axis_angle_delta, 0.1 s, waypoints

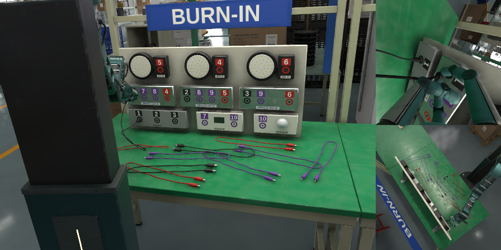R 691 65 183, 73 -7 -68, 63 -30 71, 23, tips 0 30 106, 12 7 149, -13 7 149. Base. Camera -819 -360 676, 92 9 -39, 7 -100 -7

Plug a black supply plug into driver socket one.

position: 0.4 -0.2 0.0; gripper: 0.8; thumb: 0.0 0.0 0.0; index: -2.0 -1.2 -1.4; middle: 2.0 -1.2 -1.4
base: 0.0 0.0 0.0
